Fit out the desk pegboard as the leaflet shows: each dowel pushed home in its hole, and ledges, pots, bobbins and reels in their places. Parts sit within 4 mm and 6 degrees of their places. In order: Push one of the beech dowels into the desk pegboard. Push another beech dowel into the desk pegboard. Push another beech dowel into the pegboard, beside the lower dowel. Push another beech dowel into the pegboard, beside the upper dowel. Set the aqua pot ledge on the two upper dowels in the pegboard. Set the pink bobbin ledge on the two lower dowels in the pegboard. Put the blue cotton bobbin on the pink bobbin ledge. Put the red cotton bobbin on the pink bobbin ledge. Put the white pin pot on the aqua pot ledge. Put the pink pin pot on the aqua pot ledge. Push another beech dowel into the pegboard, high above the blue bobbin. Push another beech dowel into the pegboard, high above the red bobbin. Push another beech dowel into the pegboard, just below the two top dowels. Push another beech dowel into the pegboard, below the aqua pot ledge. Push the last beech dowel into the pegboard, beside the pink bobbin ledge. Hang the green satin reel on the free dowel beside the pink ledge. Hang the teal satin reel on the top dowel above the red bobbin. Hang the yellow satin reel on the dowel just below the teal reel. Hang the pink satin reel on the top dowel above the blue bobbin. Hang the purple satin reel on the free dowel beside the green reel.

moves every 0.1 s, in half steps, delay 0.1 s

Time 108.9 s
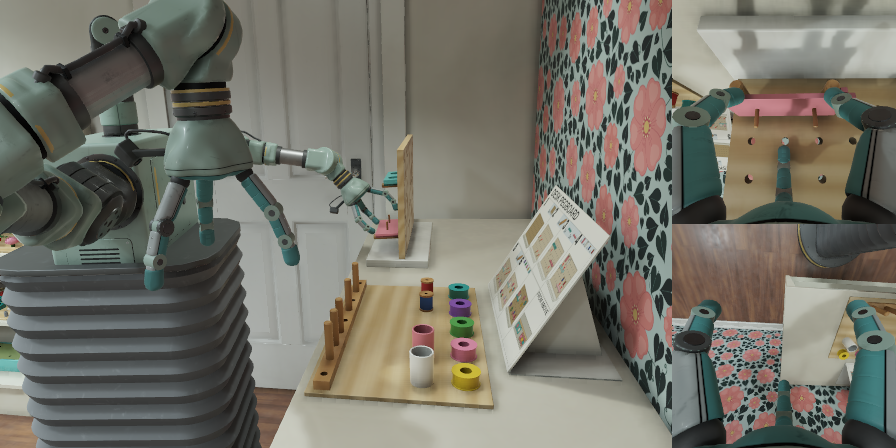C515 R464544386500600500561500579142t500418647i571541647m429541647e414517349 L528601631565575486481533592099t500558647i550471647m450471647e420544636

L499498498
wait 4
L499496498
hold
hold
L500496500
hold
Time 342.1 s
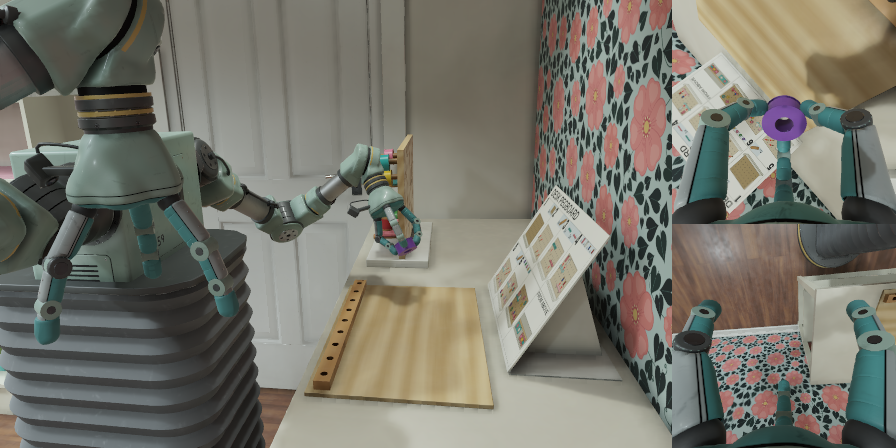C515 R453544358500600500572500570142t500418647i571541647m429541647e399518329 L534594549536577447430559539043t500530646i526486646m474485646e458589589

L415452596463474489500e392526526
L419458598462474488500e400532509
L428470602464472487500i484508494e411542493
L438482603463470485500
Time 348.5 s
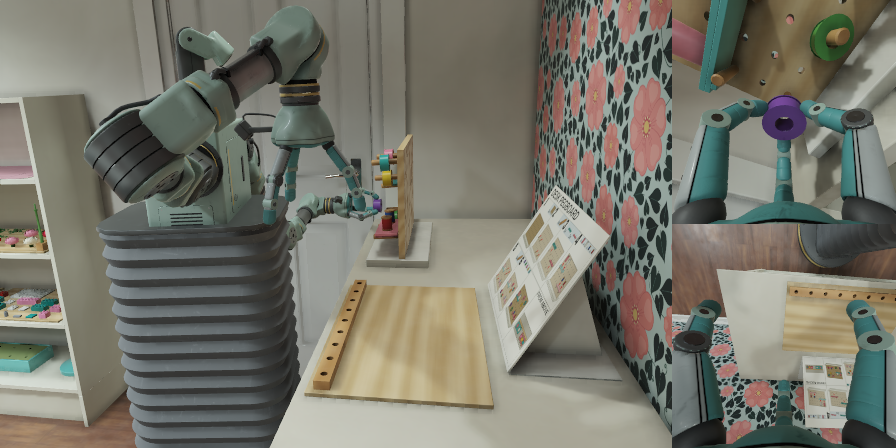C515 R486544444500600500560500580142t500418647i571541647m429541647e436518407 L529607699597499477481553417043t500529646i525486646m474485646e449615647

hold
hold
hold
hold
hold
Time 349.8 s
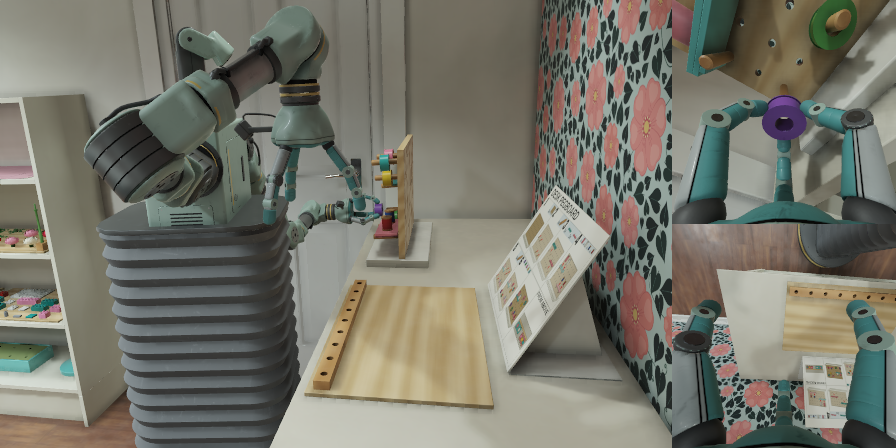C515 R486544444500600500560500580142t500418647i571541647m429541647e436518407 L531612701598495480485549414043t500529646i525486646m474485646e450615647

L519498496
L527498495
L534496494
L540496492
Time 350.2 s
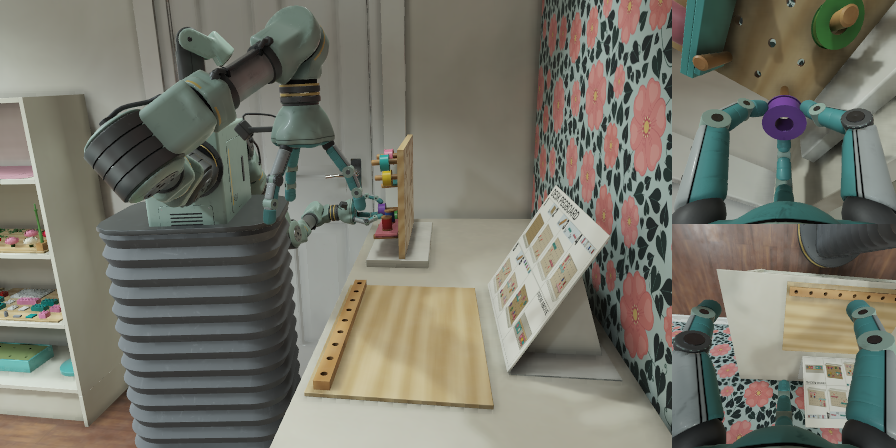C515 R486544445500600500560500580142t500418647i571541647m429541647e436518407 L534612701598493480486549414043t500529646i525486646m474485646e453615647

L543494490
L545494489
L543496490
L535498493
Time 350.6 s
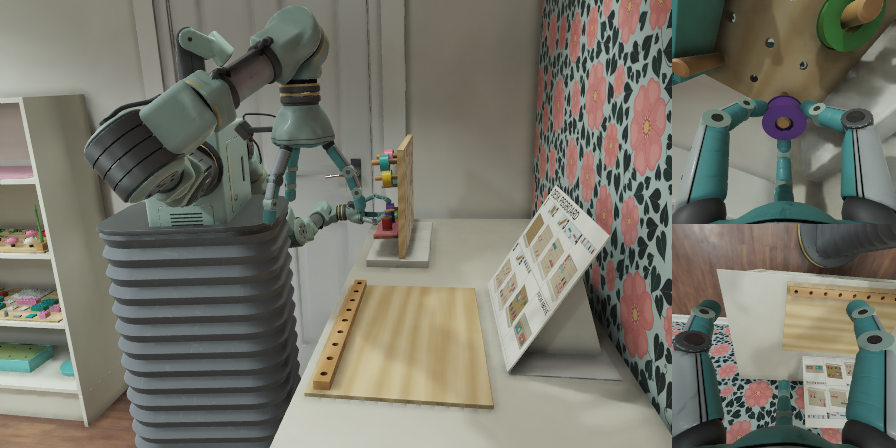C515 R486544444500600500560500580142t500418647i571541647m429541647e436518407 L541611699598493480486549414043t500529646i525486646m474485646e457613646

L525498494e526490493
L514498496
hold
hold
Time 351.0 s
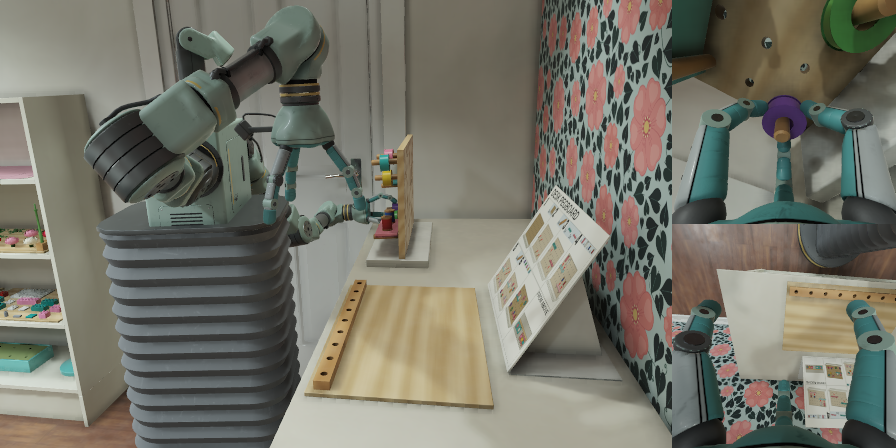C515 R486544444500600500560500580142t500418647i571541647m429541647e436518407 L546611698598493480486549414043t500529646i525486646m474485646e461612645

hold
hold
L500498500
hold
hold
L500498500
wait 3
Lt500491497i489507496m511507496
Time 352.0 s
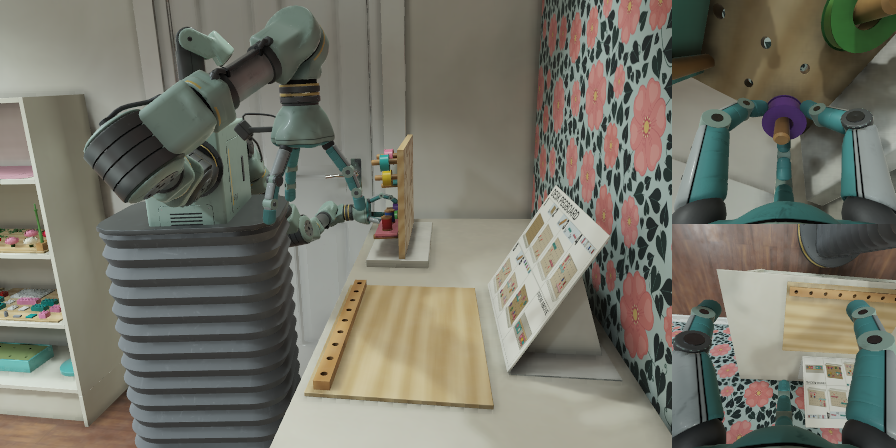C515 R485544444500600500560500580142t500418647i571541647m429541647e436518407 L546611698598493480486549414043t500529646i525486646m474485646e462611645

Lt500497499i496502499m504502499
Lt500501500i501500500m499500500
Lt500502500i502499500m498499500
Lt500503500i502499500m497499500
Lt500504500i503498500m496498500
Lt500512500i511493500m490494500
Lt500518501i517490500m485491501
hold
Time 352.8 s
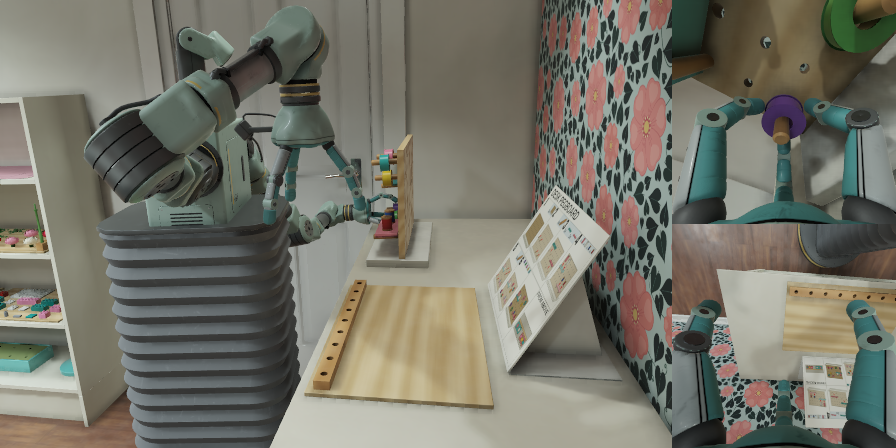C515 R486544444500600500560500580142t500418647i571541647m429541647e436518407 L546612698598494480486549414052t500534646i529483646m470483646e462611645

Lt500509500
Lt500503500
hold
L496496500
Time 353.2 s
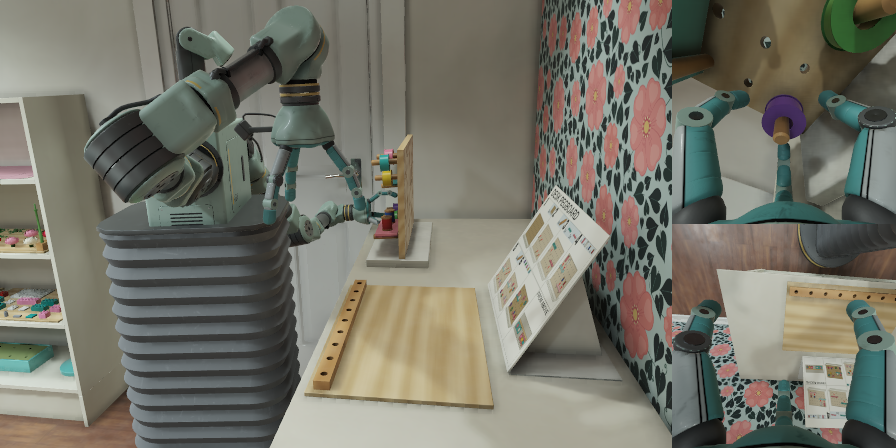C515 R486544444500600500560500580142t500418647i571541647m429541647e436518407 L546612698598493480486549414087t500552647i545474646m456474647e462611645

L491498501
L483498503
L468500505
L453500507
L431498509
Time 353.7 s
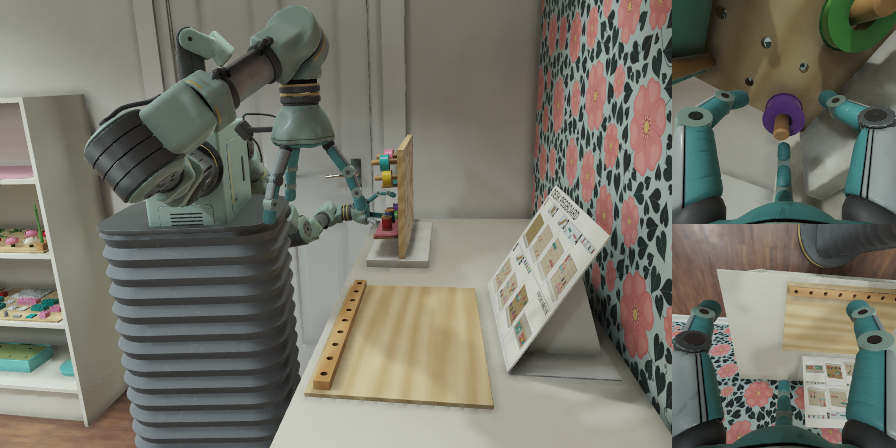C515 R486544444500600500560500580142t500418647i571541647m429541647e436518407 L544612698598494480486549414087t500552647i545474646m456474647e460612645

L413496506
L396488497e430530488
L386482489e420534480
L383474480e417534475
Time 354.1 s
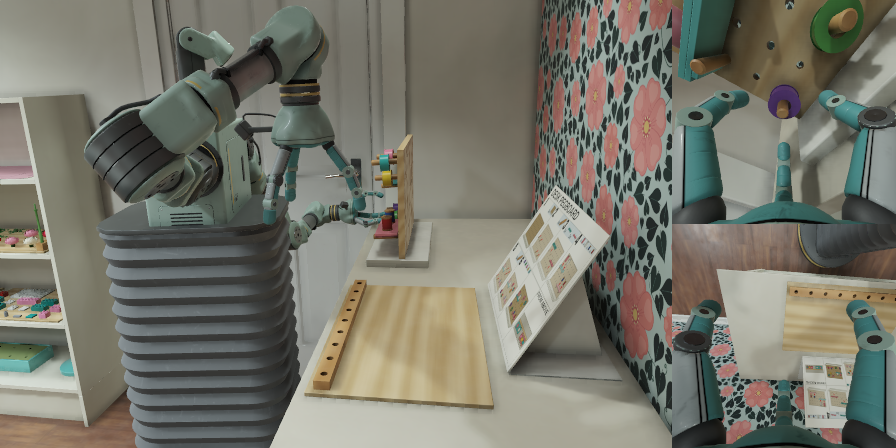C515 R486544445500600500560500580142t500418647i571541647m429541647e436518407 L532611700598494480486549414087t500552647i545474646m456474647e451616645

L388470477
L406472475
L427478479
L455486487
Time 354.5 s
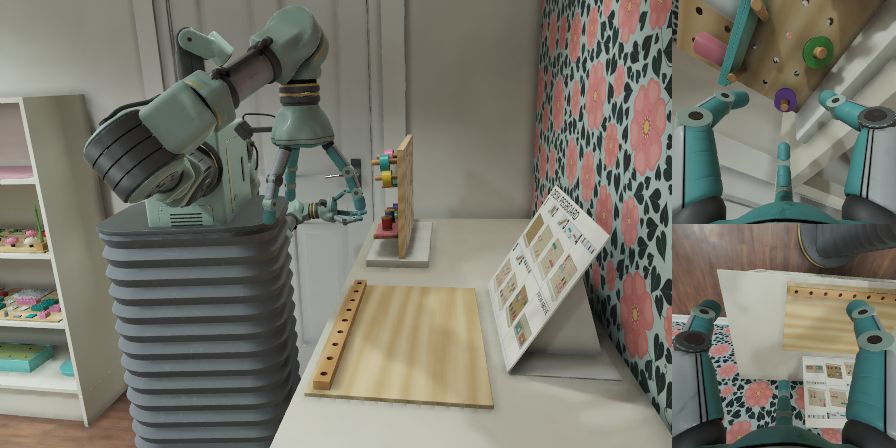C515 R485544444500600500560500580142t500418647i571541647m429541647e436518407 L514607697598494481486549414087t500552647i545474646m456474647e437621642

hold
hold
L497498499
hold
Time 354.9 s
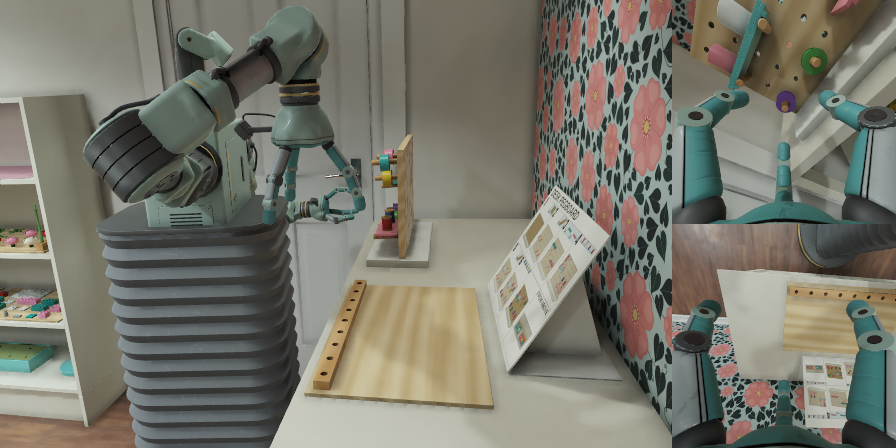C515 R485544444500600500560500580142t500418647i571541647m429541647e436518407 L508606695598494480486549414087t500552647i545474646m456474647e432622640

hold
L496492500508500498500t500506500i505497500m494497499
L497488502518500499500
L497480502531502498500t500505500m495497500
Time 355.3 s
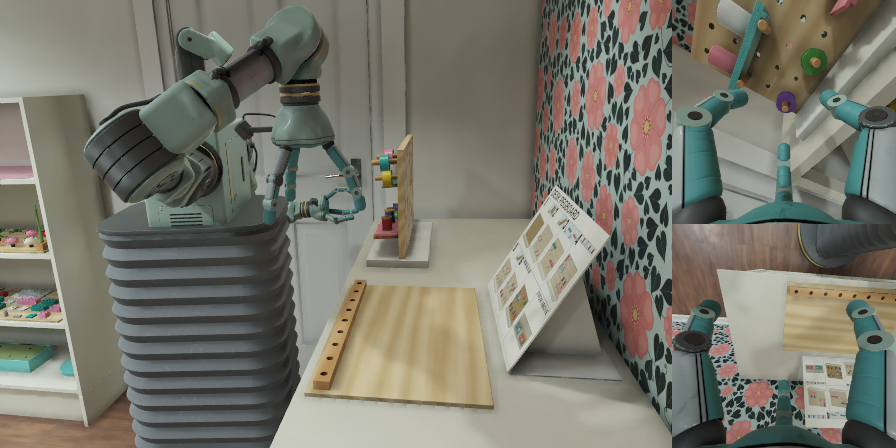C515 R485544444500600500560500580142t500418647i571541647m429541647e436518407 L508606695598493480486550415092t500555647i547473647m453473647e432622640

L498474501541502499500i502499500e513492513
L500468500546504498500
L500466500548506499500
L500464500550508498500
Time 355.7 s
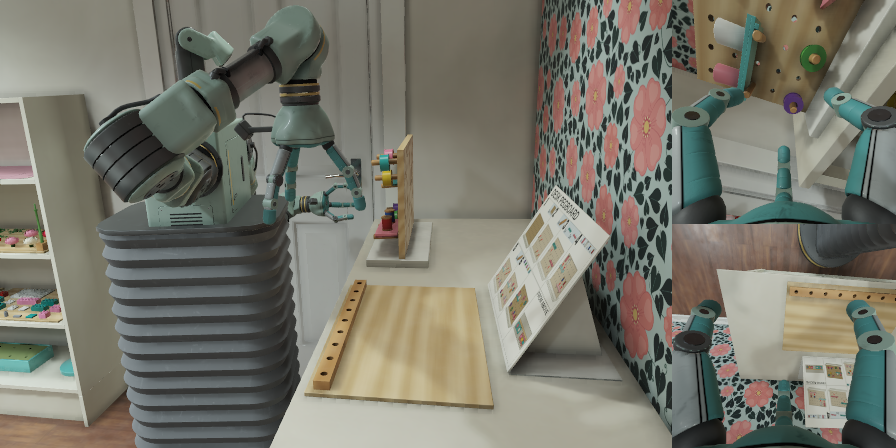C515 R486544444500600500560500580142t500418647i571541647m429541647e436518407 L508602695597497478486568428099t500558647i550471647m450471647e433621642

L500462500551510500500
L502460499551510500500e507482531
L503458498549510501500e510480532
L503456498549510501500e511480533
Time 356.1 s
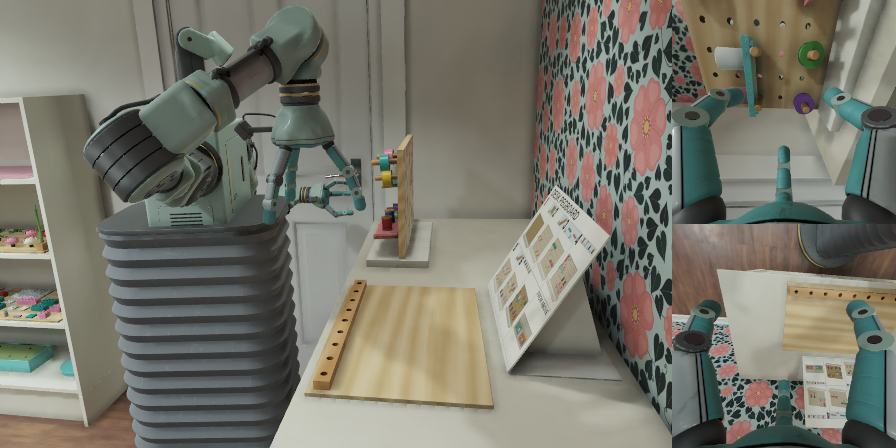C515 R485544444500600500560500580142t500418647i571541647m429541647e436518407 L508597695596503473483584448099t500558647i550471647m450471647e433618647

L505454497549512501500e508478537
L505454497548514499500e508476540
L507452496548516499500e509472541
L508450498548516499500
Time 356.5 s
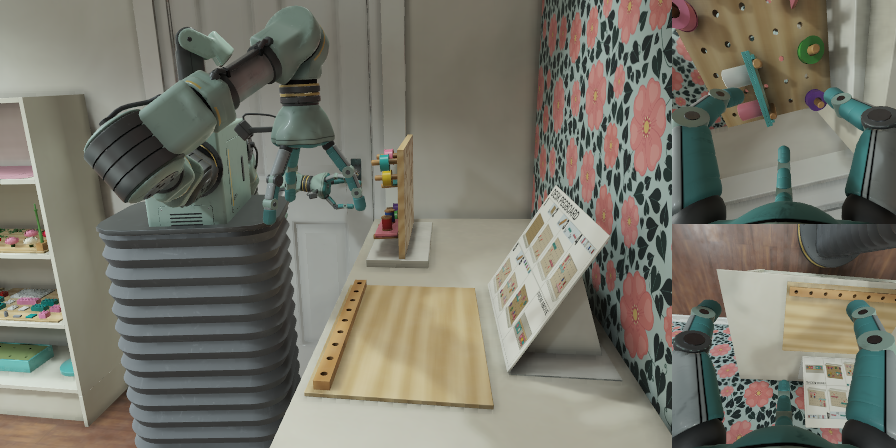C515 R486544444500600500560500580142t500418647i571541647m429541647e436518407 L510590694594512468481596478099t500558647i550471647m450471647e435615653

L510450497548516499500
L510450497548516499500
L510450494548516499500
L511452496548518499500
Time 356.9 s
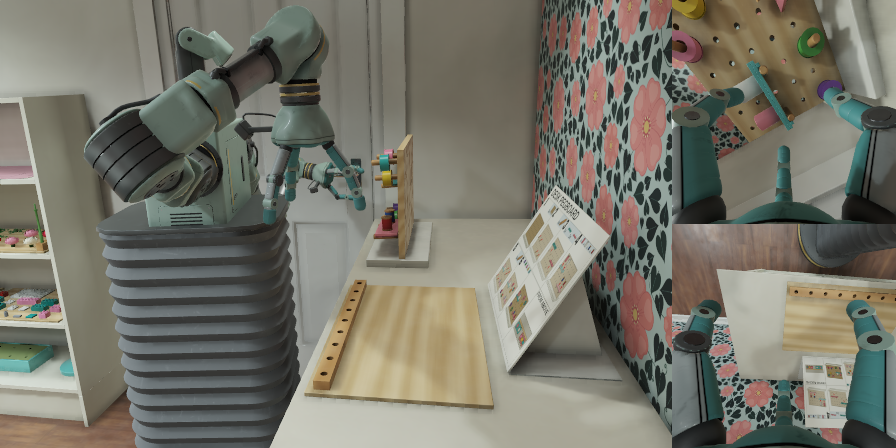C515 R486544445500600500560500580142t500418647i571541647m429541647e436518407 L511582693591520464481598506099t500558647i550471647m450471647e436610660

L513454494548518499500e518462541
L513456494547518500500e519460540
L512458493548518502500e518460538
L512464493548518502500e514458536
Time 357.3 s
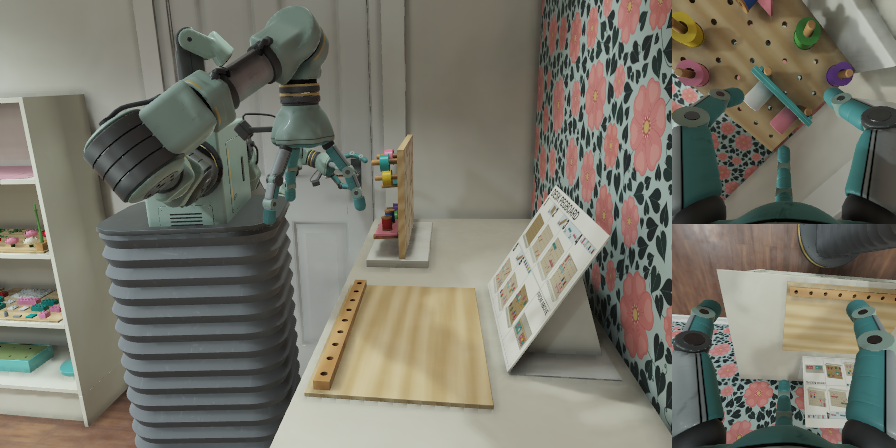C515 R485544445500600500560500580142t500418647i571541647m429541647e436518407 L514575693588530462484592534099t500558647i550471647m450471647e438604666

L514468492549520503500e513458534
L515476493547518504500e516460530
L516482492546518507500e517464527
L521490492547516509500
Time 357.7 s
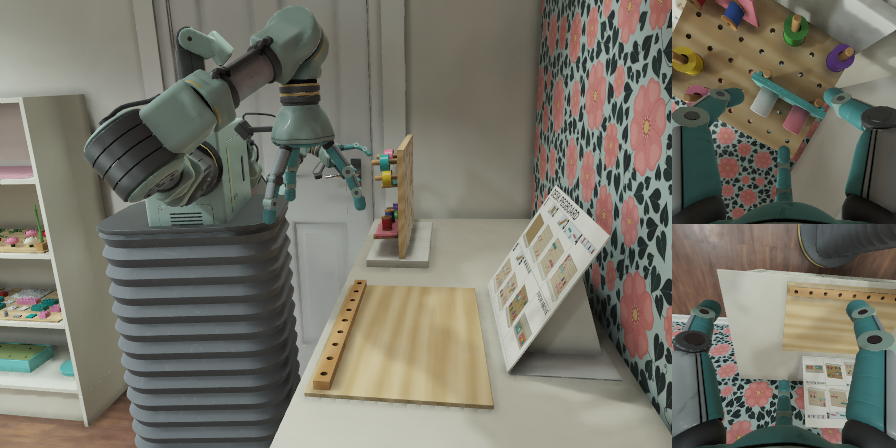C515 R485544445500600500560500580142t500418647i571541647m429541647e436518407 L516571691583542463487579560099t500558647i550471647m450471647e440597672

L524496490547516512500
L532500488547512516500
L541504487546510519500
L555506483543506521500e545466513
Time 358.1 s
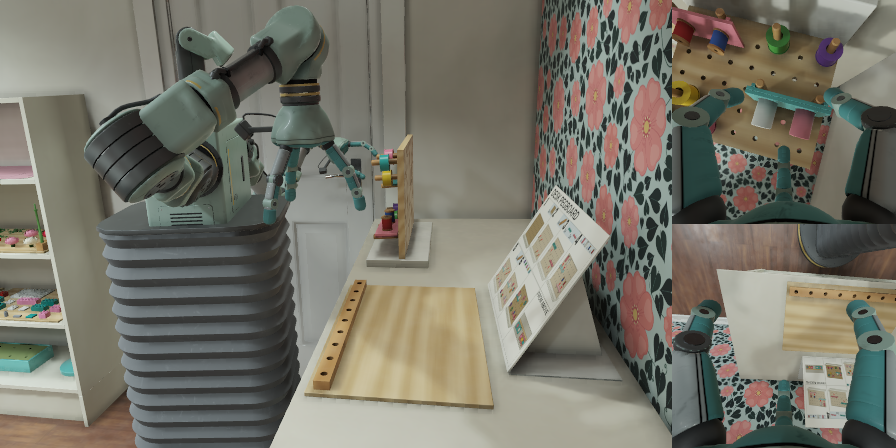C515 R486544445500600500560500580142t500418647i571541647m429541647e436518407 L521571690576556469488560579099t500558647i550471647m450471647e443592676

L564506482541504522500e555464509
L567504483534500522500e558464507
L559500485527498518500
L539498491
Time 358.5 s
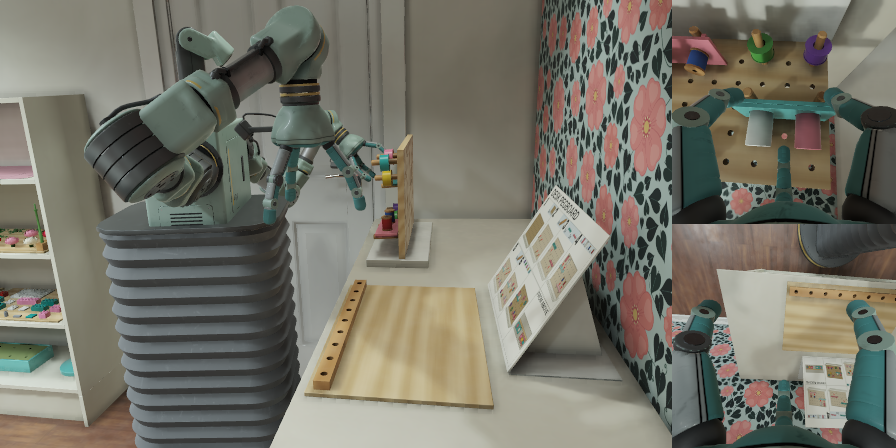C515 R486544445500600500560500580142t500418647i571541647m429541647e436518407 L531573687568571481484539591099t500558647i550471647m450471647e450586678

L517496494508498505500
hold
hold
L497496499500500500500
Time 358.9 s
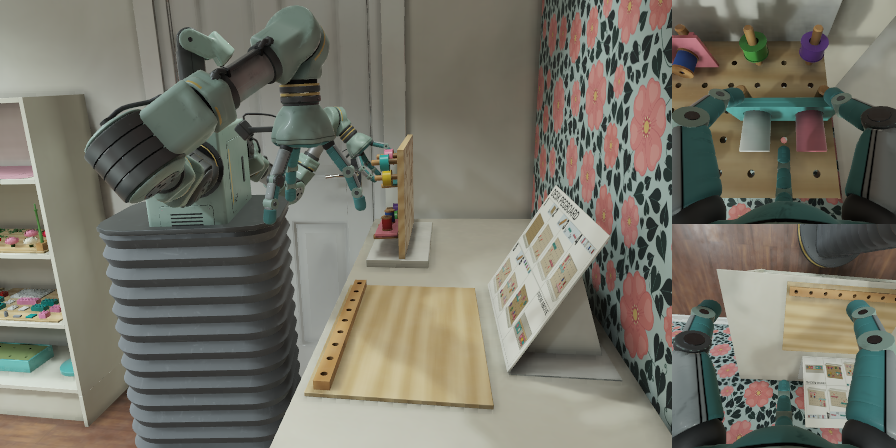C515 R486544445500600500560500580142t500418647i571541647m429541647e436518407 L535573687565574486482534592099t500558647i550471647m450471647e454583679

hold
hold
L501504497t500506500i505497500m495497500
L505510497501500497500
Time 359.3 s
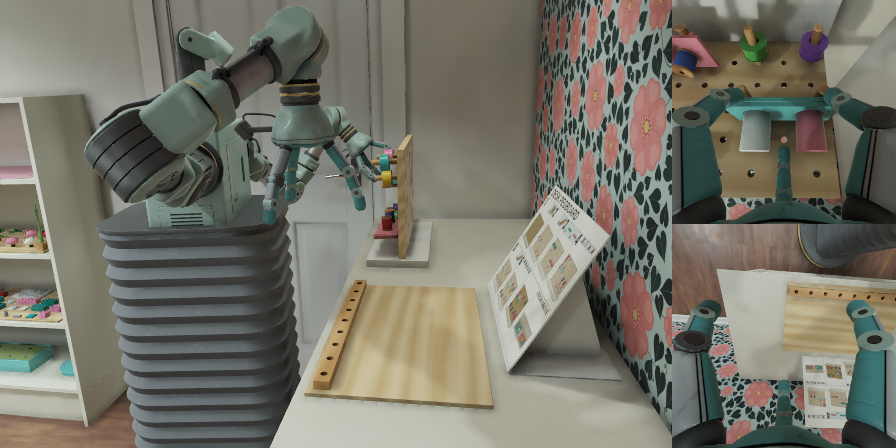C515 R486544445500600500560500580142t500418647i571541647m429541647e436518407 L535573687565574486482534592100t500558647i550471647m450471647e454583679

L507516496500500496500
L509518495499498494500
L509516495
L509514495500498496500
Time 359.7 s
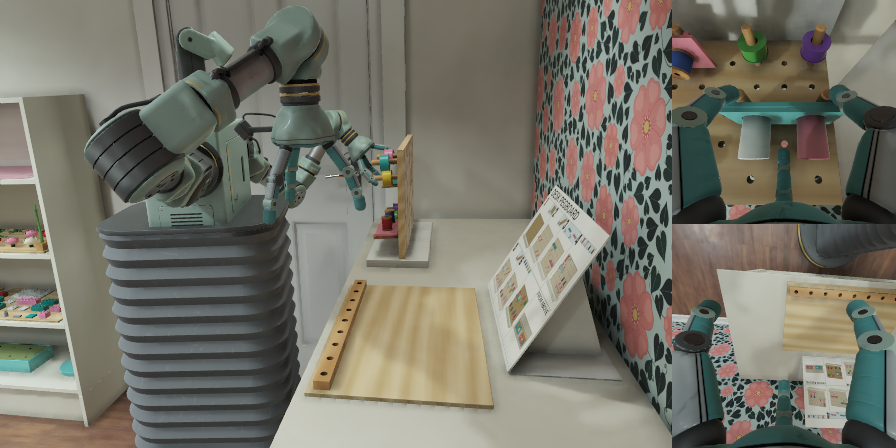C515 R486544445500600500560500580142t500418647i571541647m429541647e436518407 L536575686567573486482534592110t500563647i554468647m445468647e455586676

L509508495
L508504498
L506498499
L506496499
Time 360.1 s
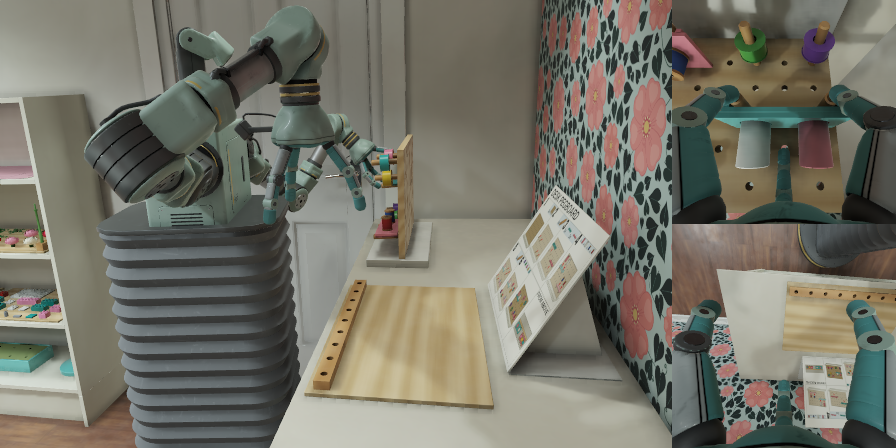C515 R486544445500600500560500580142t500418647i571541647m429541647e436518407 L538578685568572486482535592110t500564647i554468647m445468647e457588674

hold
L502494499
L502494499
L503494501
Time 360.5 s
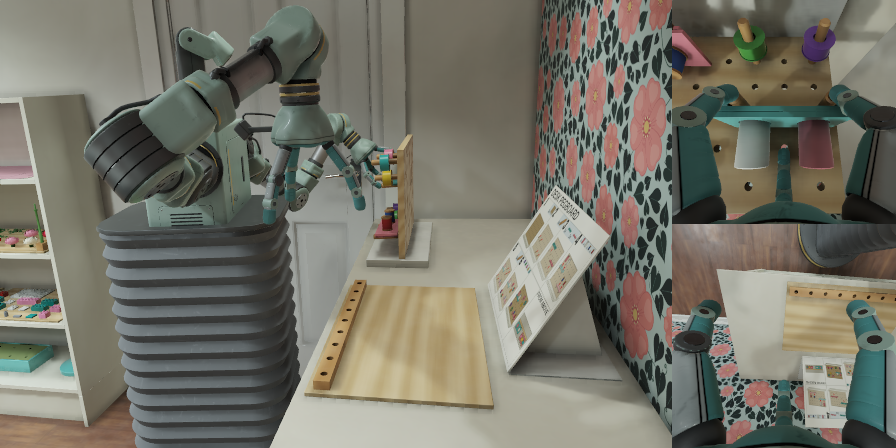C515 R485544445500600500560500580142t500418647i571541647m429541647e436518407 L539577685568572486482535592111t500564647i556469646m445468647e458588674

Le512500493
L500496500
Lt500499500
hold
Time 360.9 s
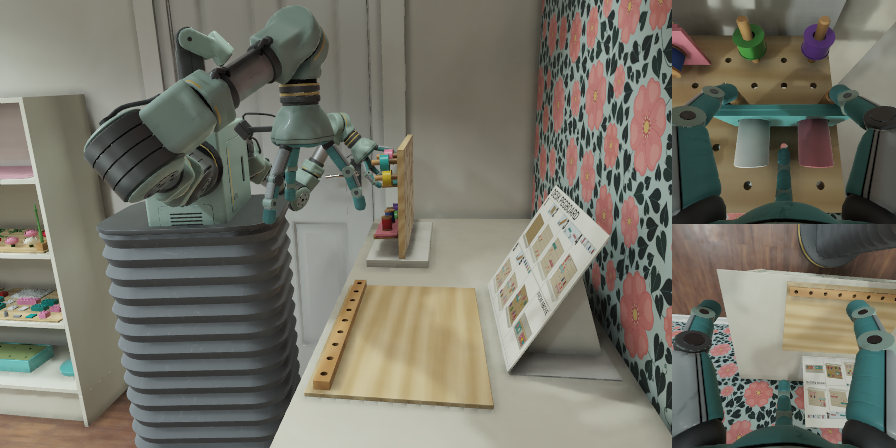C515 R485544445500600500560500580142t500418647i571541647m429541647e436518407 L539577685568572486482535592112t500564647i556468646m445468647e458587673

Li498500501
hold
Li497500501
hold
L502496499
Li497499500
hold
Li496499500
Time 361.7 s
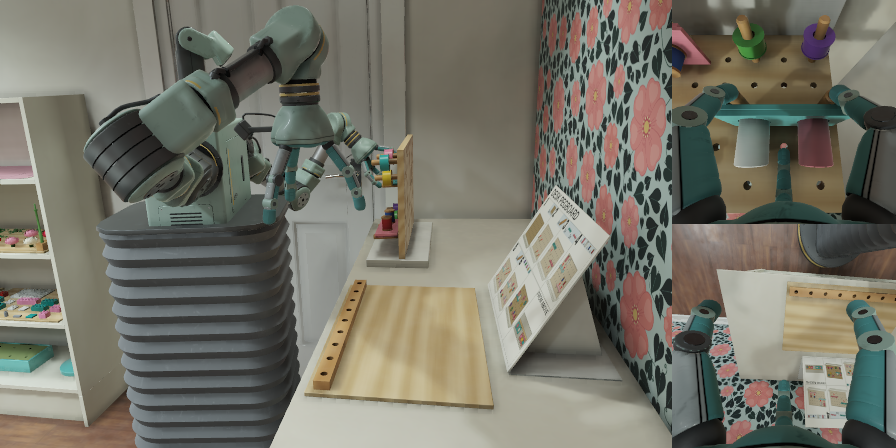C515 R485544445500600500560500580142t500418647i571541647m429541647e436518407 L539577685568572486482535592112t500564647i556468647m445468647e459587673

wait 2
Li495499500
L497498499
L496500500
L491500501t500499500
L483494503
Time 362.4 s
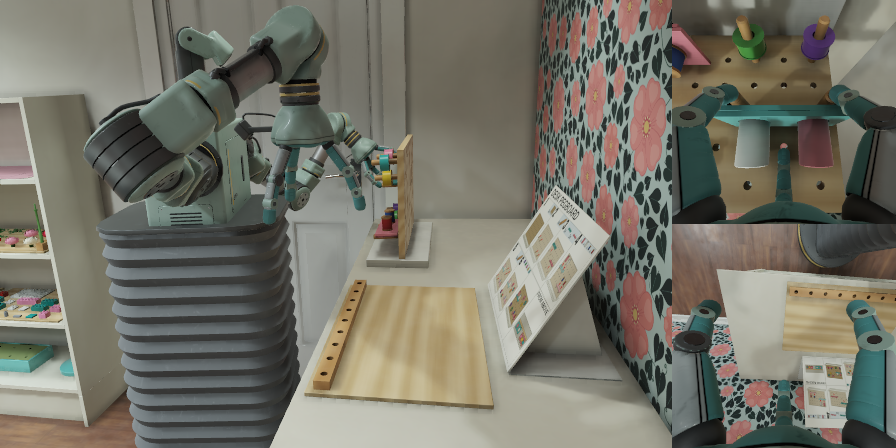C515 R485544445500600500560500580142t500418647i571541647m429541647e436518407 L539577686568572486482535592111t500564647i555468646m445468647e459587673

L476488503
L470482504i499501500
L470480504t500501500i502501500
L477482504i503501500
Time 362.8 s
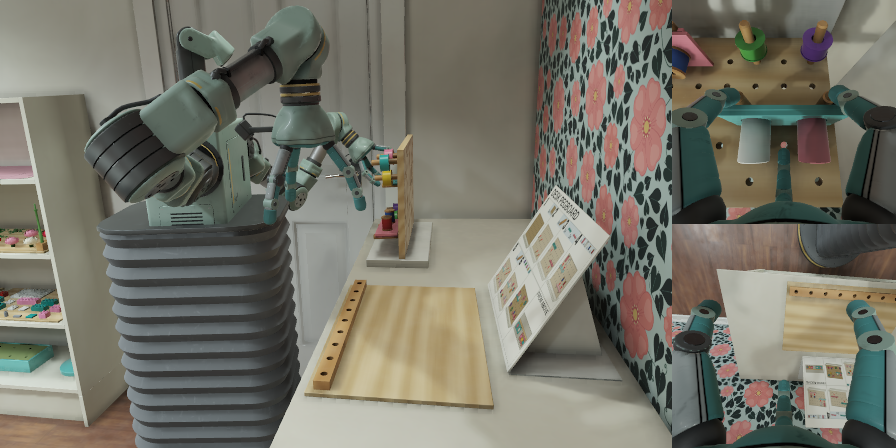C515 R486544445500600500560500580142t500418647i571541647m429541647e436518407 L537576686568572486482535592109t500563647i552467646m445468647e456587675

L487490501
hold
hold
L483496503
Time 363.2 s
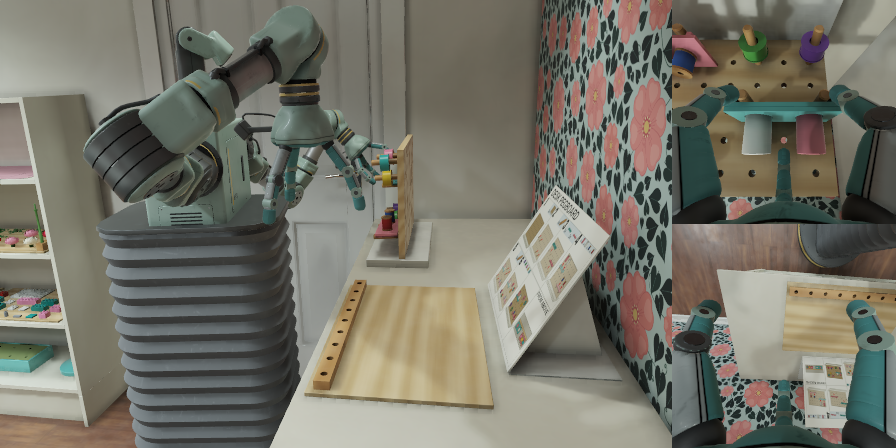C515 R485544445500600500560500580142t500418647i571541647m429541647e436518407 L534574687568572486482535592110t500564647i554469647m445468647e453586677

L468494505
L444490508e461500512
L428488508500502500500e447500516
L413488499500506500500e433500517
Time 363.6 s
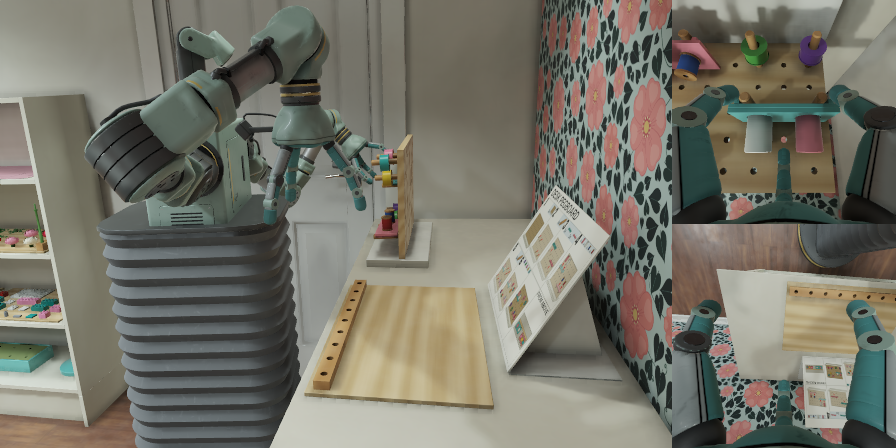C515 R486544445500600500560500580142t500418647i571541647m429541647e436518407 L530574687568572486482535592111t500564647i555469647m445468647e450586678

L407488486500512500500e426500517
L406492463500520500500e423502511
L412496443500526500500e427504507
L422504425499530503500e437508500
